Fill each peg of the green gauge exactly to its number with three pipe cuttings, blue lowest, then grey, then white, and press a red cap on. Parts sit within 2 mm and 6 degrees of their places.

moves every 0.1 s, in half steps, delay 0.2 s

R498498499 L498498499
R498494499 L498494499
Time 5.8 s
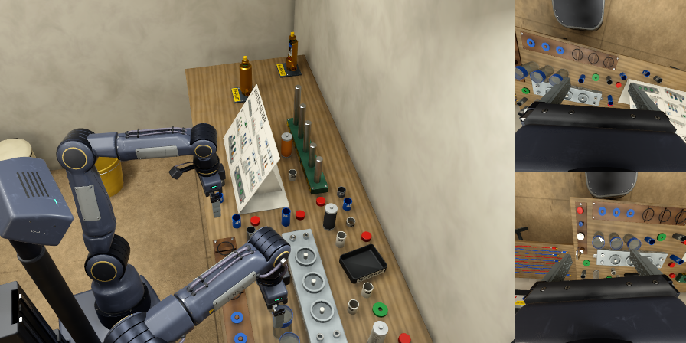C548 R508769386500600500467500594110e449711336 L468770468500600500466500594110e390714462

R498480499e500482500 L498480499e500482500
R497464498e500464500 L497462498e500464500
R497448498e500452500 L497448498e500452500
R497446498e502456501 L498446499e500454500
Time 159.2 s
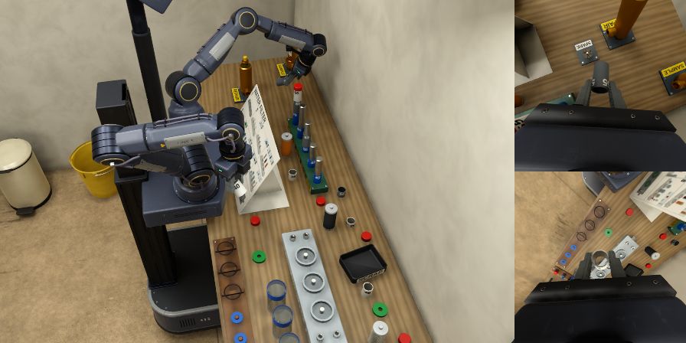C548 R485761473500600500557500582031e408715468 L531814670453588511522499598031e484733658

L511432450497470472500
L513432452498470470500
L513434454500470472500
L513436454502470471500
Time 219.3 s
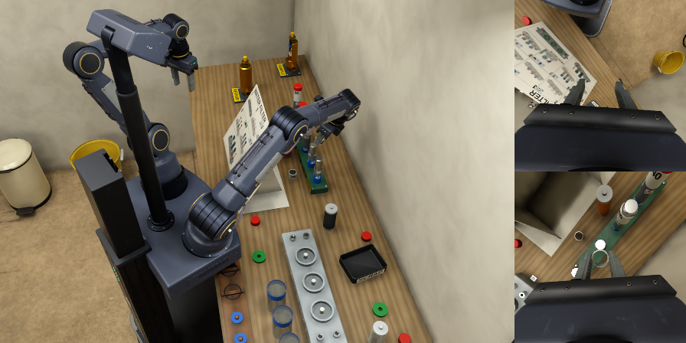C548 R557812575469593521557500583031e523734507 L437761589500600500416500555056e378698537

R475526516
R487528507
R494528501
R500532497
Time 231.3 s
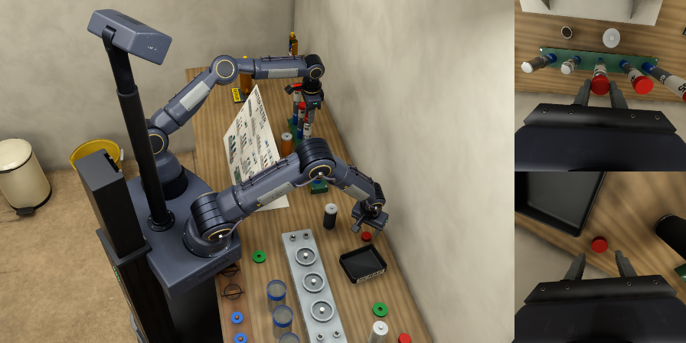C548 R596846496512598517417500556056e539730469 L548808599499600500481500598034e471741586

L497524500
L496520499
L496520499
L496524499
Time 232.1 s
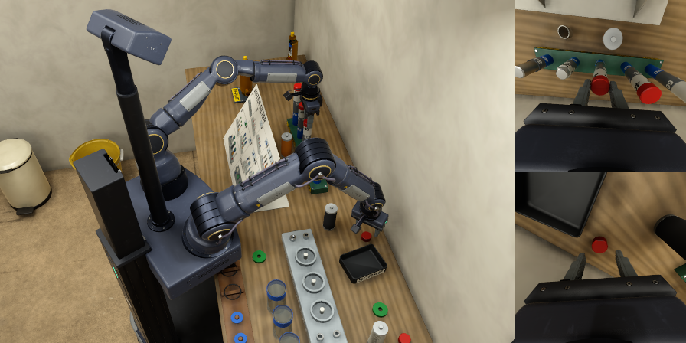C548 R595846496512598517417500556056e539730469 L548814599500600500481500598035e472743587

L496508499
L496498499
L496496499
hold
hold
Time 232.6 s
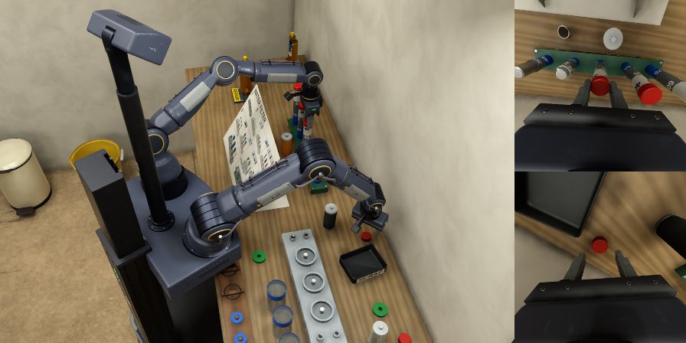C548 R596846496512598517417500556056e539730469 L548814599500600500481500598034e472743587

hold
hold
R497520500 L496496499500500500522
R497540500
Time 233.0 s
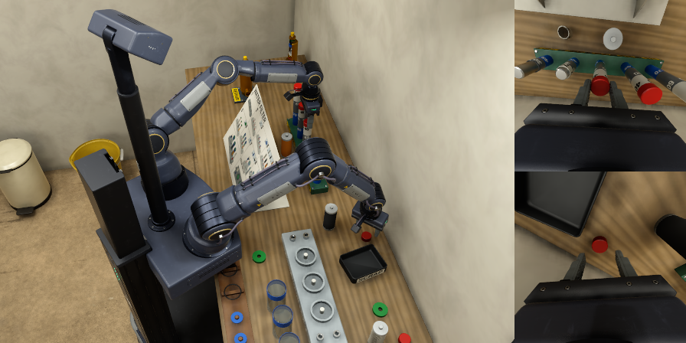C548 R596846496512598517417500556056e539730468 L548814599500600500481500598034e471743587

R497546500
R498536499
R497520500
hold
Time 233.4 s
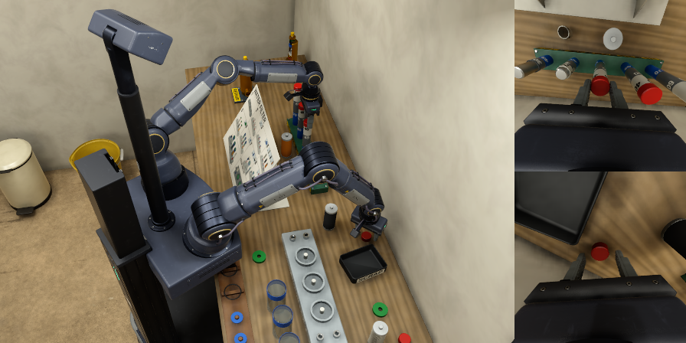C548 R596854496512598517417500556056e542735469 L548813599500600500481500598048e471742587

hold
R498496499500500497460
R498496499500500497460
R497498500500500500460
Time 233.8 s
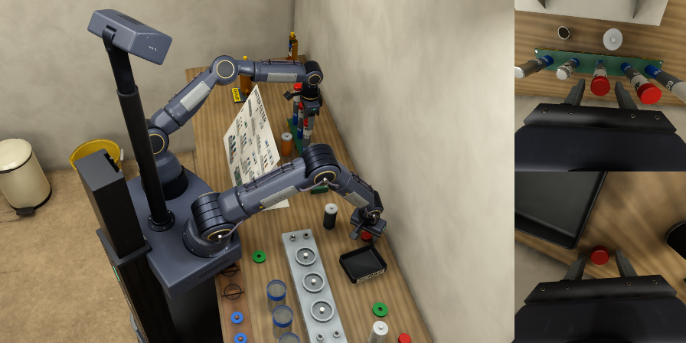C548 R596855496513598517417501556056e542736469 L548813599500600500481500598056e471743587

hold
R497498500500500500460
R498498499500500500461
hold
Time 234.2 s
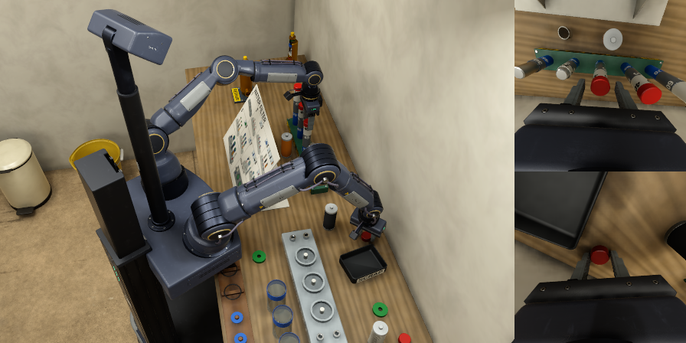C548 R596855496512598517417501556033e542736469 L548813599500600500481500598056e471743587

hold
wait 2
R493464509500498500500 L496470499
R486432524 L490440500
R473420550501496498500 L467420497498494499500e468458508
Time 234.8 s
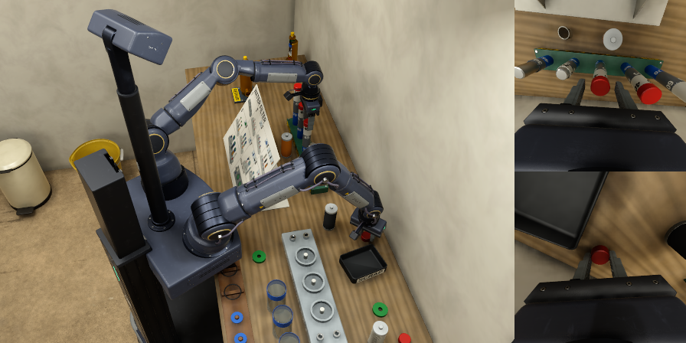C548 R595855496512598517417500556033e542734469 L548813599499600500481500598056e471742587

R461432571500494500500 L440424496498488499500e442440518
R454436586500492500500 L416432497500482500500e421426522
R451438591500492500500 L401440493500480500500e409422518
R450442588500492500500 L398448490500480500500
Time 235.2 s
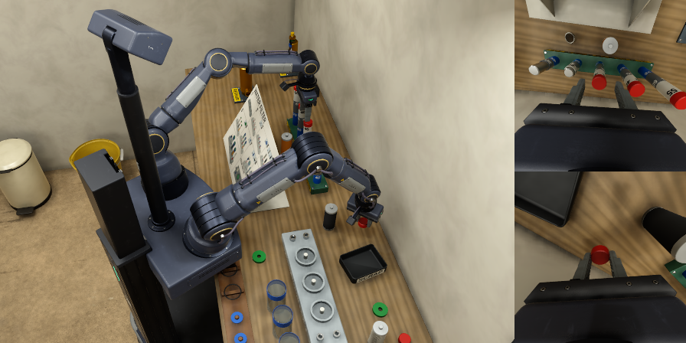C548 R589838510511598518415500553033e533724475 L538797598500600500474500597056e460729589

R451442591500492500500 L393450489500480500500
R454442591500492500500 L393452489499478502500
R453444588500492500500 L393456489499478502500
R453444588500492500500 L395460491499478502500
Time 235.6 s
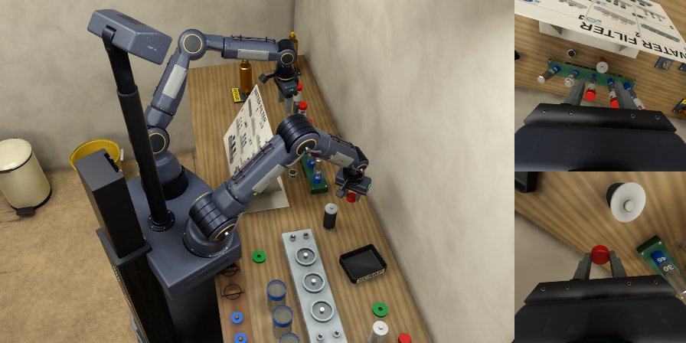C548 R580828526511598518413500549033e524717483 L520788597501600500462500593056e440714590

R453444588500492500500 L392462491500478500500
R452444592500490500500 L391464490500478500500
R452450590500490500500 L391466490499478502500
R450466595500490500500 L391466490499478502500
